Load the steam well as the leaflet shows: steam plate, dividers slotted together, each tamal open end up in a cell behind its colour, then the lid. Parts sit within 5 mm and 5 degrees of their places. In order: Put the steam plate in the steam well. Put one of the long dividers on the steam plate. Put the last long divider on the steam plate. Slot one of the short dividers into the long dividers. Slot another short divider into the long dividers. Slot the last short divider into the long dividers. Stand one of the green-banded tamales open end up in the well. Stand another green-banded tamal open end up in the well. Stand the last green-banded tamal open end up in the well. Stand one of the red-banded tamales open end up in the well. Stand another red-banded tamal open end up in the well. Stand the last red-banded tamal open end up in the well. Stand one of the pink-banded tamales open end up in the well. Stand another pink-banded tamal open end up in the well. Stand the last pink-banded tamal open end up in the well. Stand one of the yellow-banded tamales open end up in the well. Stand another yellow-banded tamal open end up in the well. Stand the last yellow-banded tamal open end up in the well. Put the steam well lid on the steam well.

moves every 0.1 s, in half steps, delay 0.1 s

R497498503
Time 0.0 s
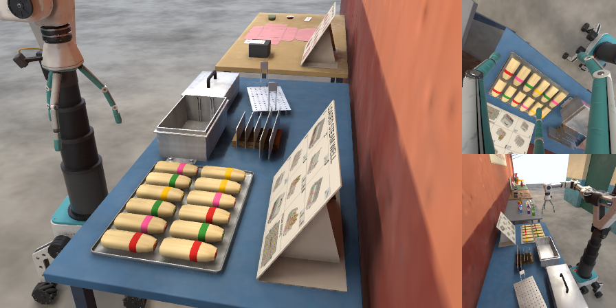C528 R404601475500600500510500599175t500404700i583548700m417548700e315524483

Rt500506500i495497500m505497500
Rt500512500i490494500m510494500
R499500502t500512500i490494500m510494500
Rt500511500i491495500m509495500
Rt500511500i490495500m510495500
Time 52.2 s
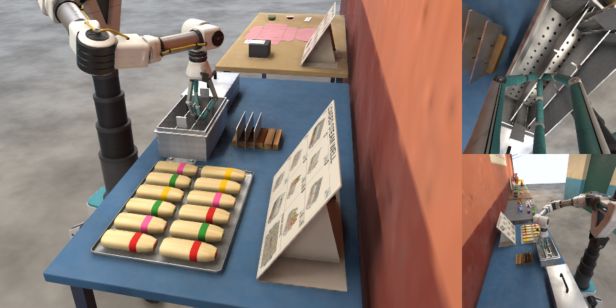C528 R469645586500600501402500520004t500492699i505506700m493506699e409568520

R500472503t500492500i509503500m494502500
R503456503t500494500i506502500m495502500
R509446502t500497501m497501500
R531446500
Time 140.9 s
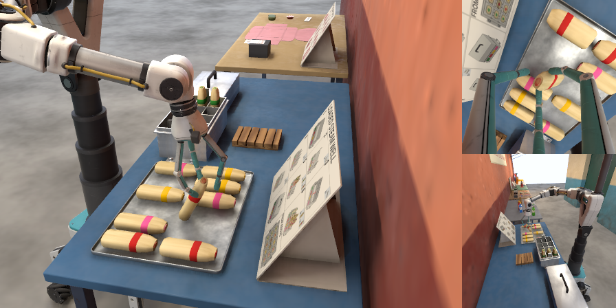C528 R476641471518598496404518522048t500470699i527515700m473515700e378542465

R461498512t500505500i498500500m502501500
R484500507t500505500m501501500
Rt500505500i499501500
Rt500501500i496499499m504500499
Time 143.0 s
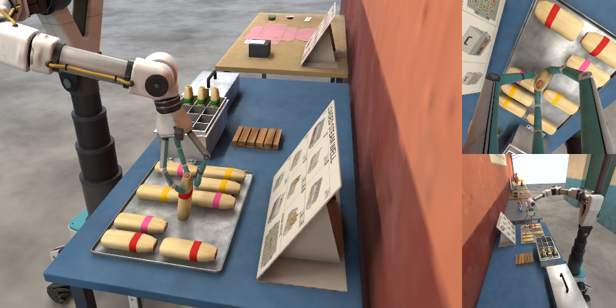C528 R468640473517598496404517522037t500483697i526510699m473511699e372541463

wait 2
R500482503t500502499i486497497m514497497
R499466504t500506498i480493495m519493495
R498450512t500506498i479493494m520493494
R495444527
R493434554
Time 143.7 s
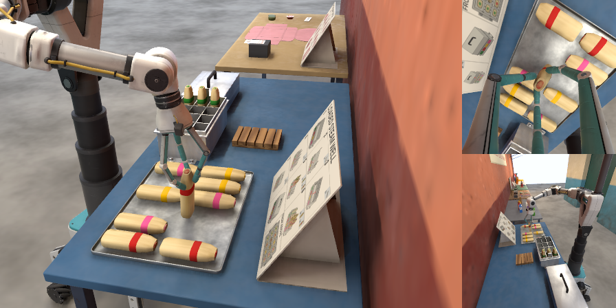C528 R468636473517598496404517522031t500488696i525508699m473509699e371540462

R489426583e500466500
R487422607
R485424619498500499500
R484428626
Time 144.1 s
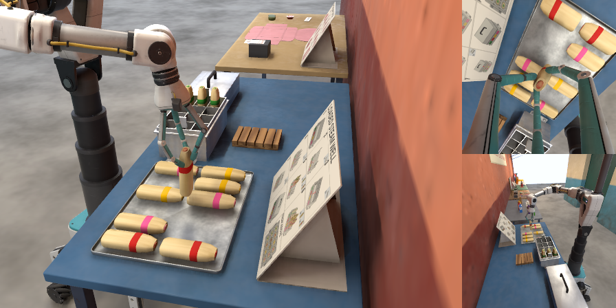C528 R467625484517598496404518522031t500489695i525508699m474508699e371535462

R485434629e528464511
R485436632
R483442633
R483446633
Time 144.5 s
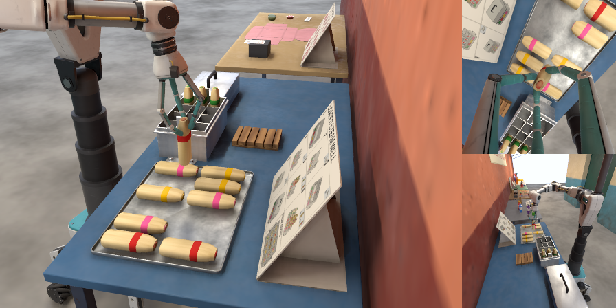C528 R465614505519598495404519522031t500489695i525508699m474508699e376528464

R484450636
R482454638500498500500
R482460638e573466541
R483466640e579464549
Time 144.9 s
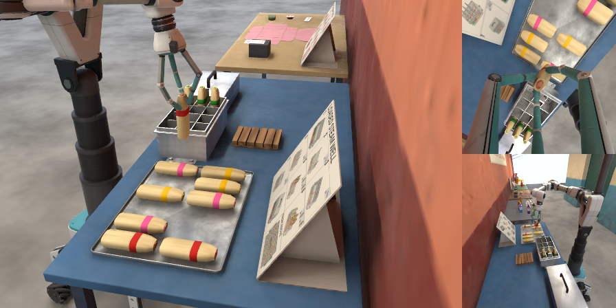C528 R462606527518598495404519522031t500489695i525508699m474508699e387523469

R483472640
R483480643
R483484643
R483494643
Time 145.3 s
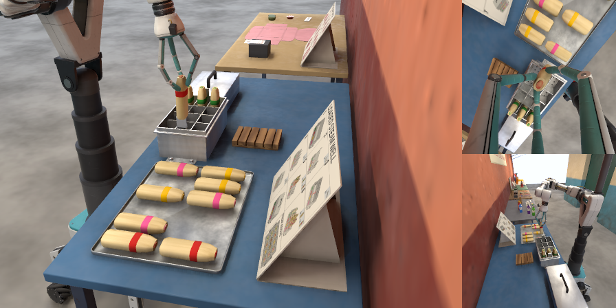C528 R460601550519598495404519522031t500489695i525508699m474508699e402517479

R481504642501500498500
R481516642e589494599
R481528639
R483540633
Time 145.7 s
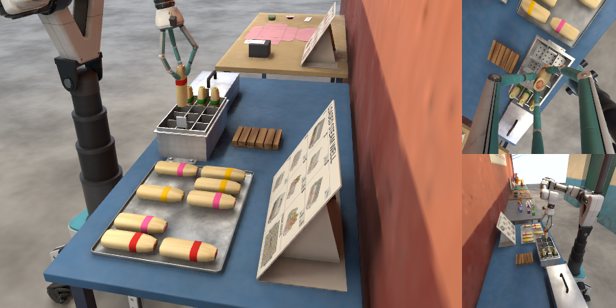C528 R457601574519598495404520522031t500489695i525508699m474508699e418515494

R485548619
R489546593
R491536563
R494520535
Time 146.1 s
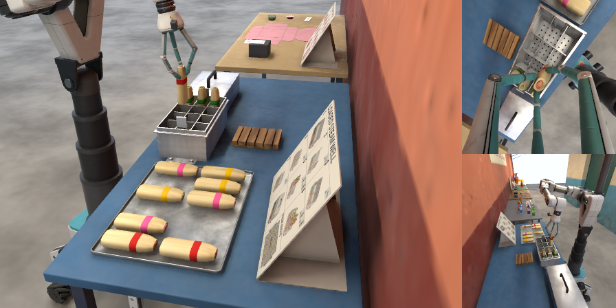C528 R455609594519598495404519522031t500489695i525508699m474508699e431517512

hold
hold
hold
R495526503498500499500
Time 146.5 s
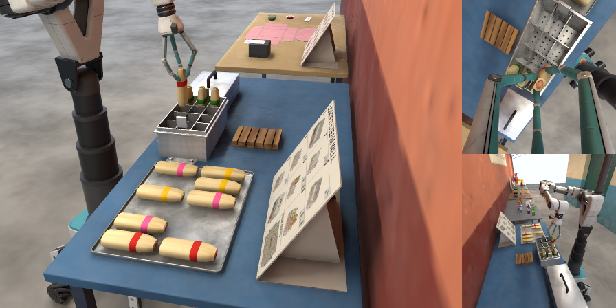C528 R454612598519598496404520522031t500489695i525508699m474508699e434519516

R493554505
R493584505
R497594503
R499588502e511546509
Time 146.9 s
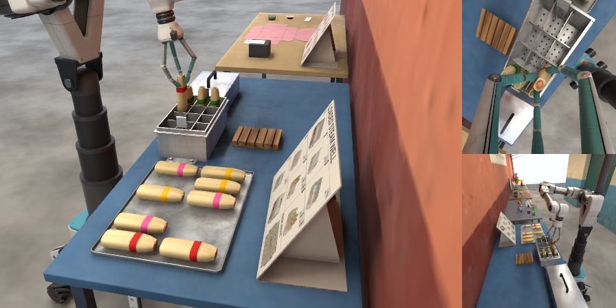C528 R454619599520598495405520522031t500489695i525508699m474508699e435523517

R499572502
R500546503
R499528504
hold
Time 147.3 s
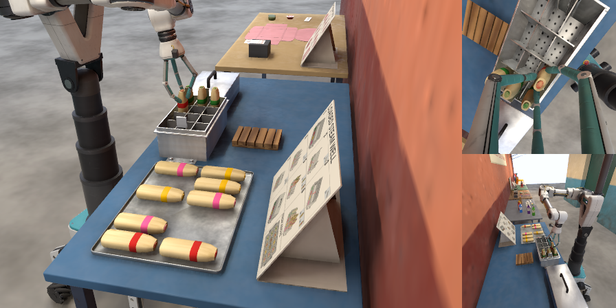C528 R454633599520598495404520522031t500489695i525508699m474508699e437531519

hold
hold
R502502501i490498498m510498498
Rt500501500i500500501m500500501
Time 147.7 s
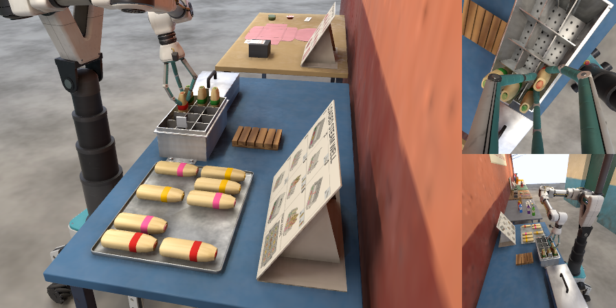C528 R454634599520598495405520522031t500489695i526507699m474508698e437531520

R502502501500502500500t500499500i501501500m499501500
Rt500498500i501501500m499501500
R502500501t500497500i501501499m499501499
Rt500497500i501502500m498502500
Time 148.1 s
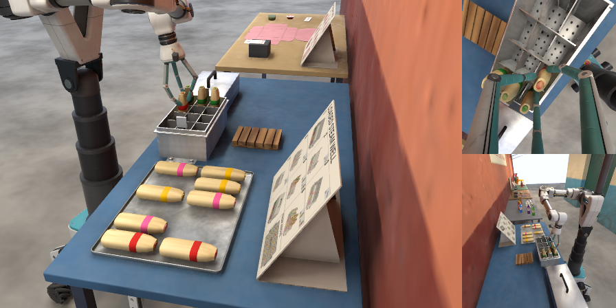C528 R454634599520598495405520522035t500487696i528508699m471509699e437531519

Rt500485502i506508500m494507500
R500496503t500483503i505509501m494509501
R500484503t500486503i502507501m497507501
R500468503t500492502
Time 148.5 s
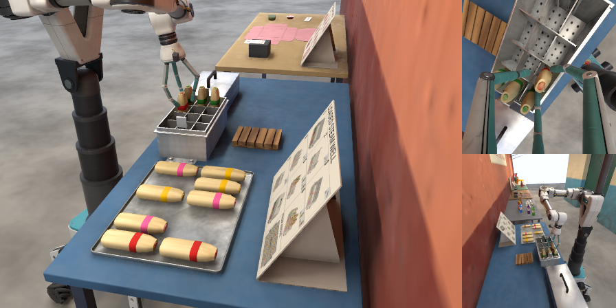C528 R454634598520598495405520523057t500470698i533516699m466517699e437531519

R499450502t500495501m502501500
R498438496i499500500m503500500
R502438476
R509446450
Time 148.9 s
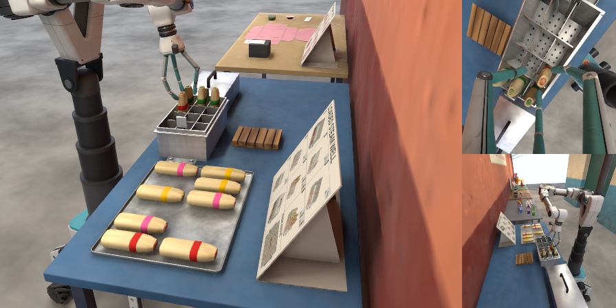C528 R454626598520598495405520523060t500464700i532518700m468519699e436527518

R513460417
R520472391
R520484375e425486388
R521492368
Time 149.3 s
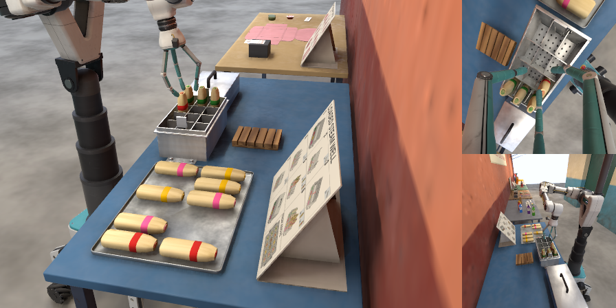C528 R457620584520598495405520523060t500464700i532518700m468519699e429523506

R522496369
R522502369499500502500
R524506370
R522510369
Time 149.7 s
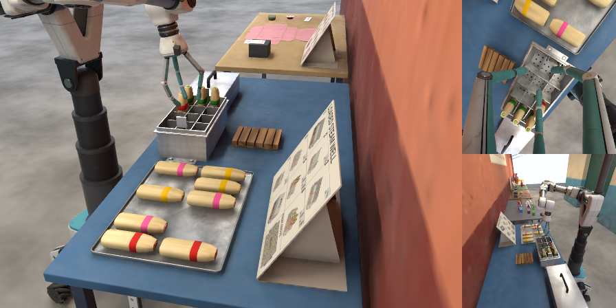C528 R461619561519598496405520523060t500464700i532518700m468519699e415522488

R522512369e412512430
R522514369e414514437
R523514372e419514447
R523518372e424518453
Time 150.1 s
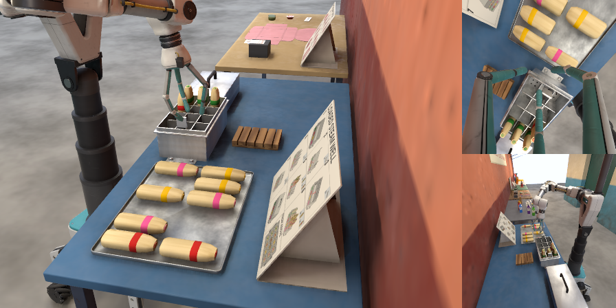C528 R465622538519598496405519523060t500464700i532518700m468519699e400525476

R521520371499498502500
R524520370
R521524371
R523524372
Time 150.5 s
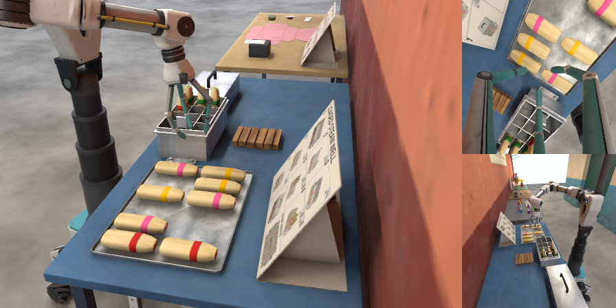C528 R468625516518598496404518522060t500464700i532518700m468519699e388528469

R523526372
R523528372
R523530372e472524487
R523530372e482524493
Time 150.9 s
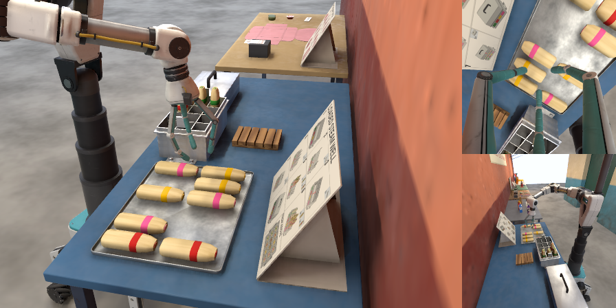C528 R473631491518598496404518522060t500464700i532518700m468519699e380533465

R521532373e488524495
R521532373
R520534375500500500500
R521534373
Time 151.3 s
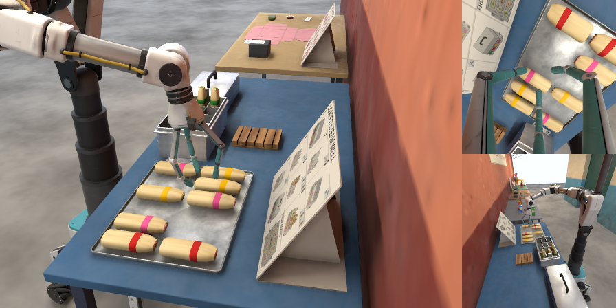C528 R476636472518598496404518522060t500464700i532518700m468519699e379536465

R523538375
R522538376
R520538381
R518536389
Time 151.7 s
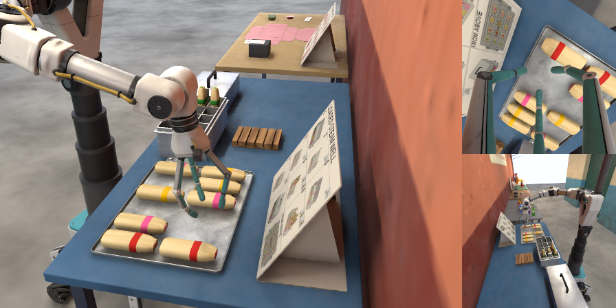C528 R480643451517599497404517521060t500464700i532518700m468519699e382543466

R514528412
R509520440
R505508470
hold
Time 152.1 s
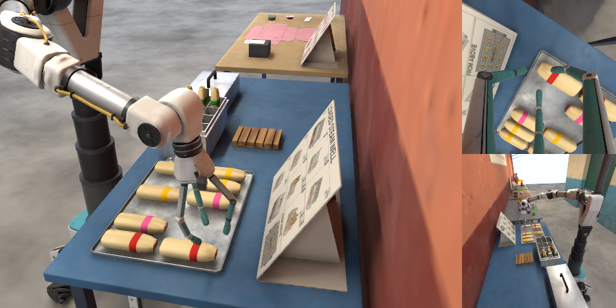C528 R482648436517598497404517522060t500464700i532518700m468519699e389550469

R500498500
hold
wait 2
R496504505
R495514503
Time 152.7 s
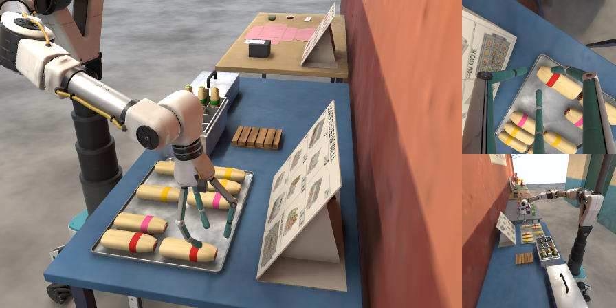C528 R482649435518598496404518521060t500464700i532518700m468519699e390551470

R492530503499502502500
R492540503
R492548503
R493550505t500503500i497499500m502499500
